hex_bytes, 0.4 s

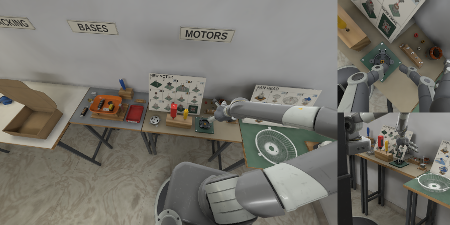R 313 777 491, -14 90 41, 80 -15 59, 28, tips 0 -27 176, 30 124 157, 0 25 178, -30 125 157. Base. Camera 909, 0 83 56, 100 0 0

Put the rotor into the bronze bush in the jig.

65FA077C46AF8CFB38D0F800800800800800800800800800800800800800800800
